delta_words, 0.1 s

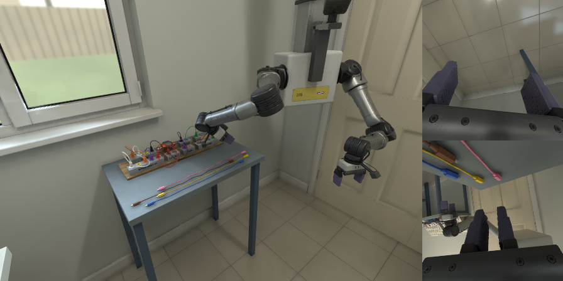R 72 466 978, 72 66 21, -27 -1 96, 17. L 588 606 784, 0 100 0, -99 0 -15, 94. Base. Camera 1371, -2 43 90, 100 5 0

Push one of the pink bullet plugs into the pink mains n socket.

R right 20 down 24 away 9 tipaway 3 ccw 10 tipright 8 L right 0 B500500500
